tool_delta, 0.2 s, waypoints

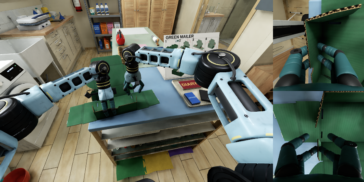R -20 412 434, 0 100 0, -95 0 -30, 46, tips 19 -31 131, 19 31 131, -19 7 126, -19 -7 126. L -131 438 299, 13 91 -40, -25 42 87, 0, tips 18 3 128, 19 -9 131, -19 -9 131, -19 3 128. Base. Camera 1353, 0 70 72, 100 0 0

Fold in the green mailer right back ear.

R499499500500500500501t500500500i500500500m500487492r500513492 L502503507500500500500t500479487i500538470m500538470r500468475 B500500500
